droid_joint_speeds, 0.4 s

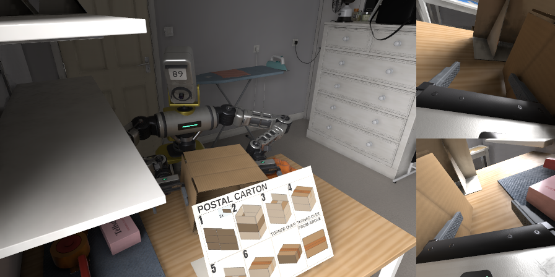R joints 61 57 -79 139 0 -82 85, 474 -187 834, 94 -2 -34, -3 -100 -1, 110. L joints 64 69 -79 133 6 -57 82, 503 219 835, 93 -12 -35, -12 -99 2, 109. Torso joints 230. Base. Camera 1261 -309 1495, -85 30 -44, 34 94 -2

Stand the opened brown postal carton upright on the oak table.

[0.25, -0.04, 0.13, 0.04, 0.62, -0.14, -0.12, 0.00, 0.25, 0.00, 0.06, 0.04, 0.63, -0.15, -0.30, 0.00, 0.000, 0.000, 0.000, 0.000]
